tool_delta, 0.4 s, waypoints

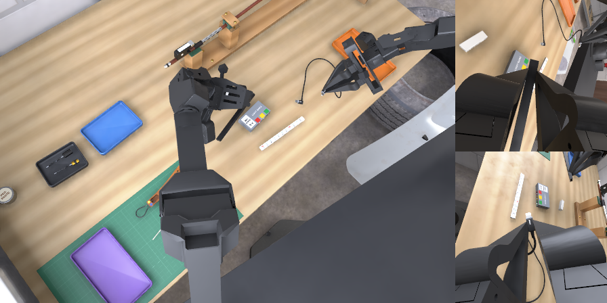R 312 733 461, -71 66 -24, -69 -61 38, 8. L 107 738 420, 69 68 23, 70 -55 -46, 11. Camera 841, 8 93 36, 100 -9 0

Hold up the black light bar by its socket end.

R504521512473511469492 L503549522472514465495
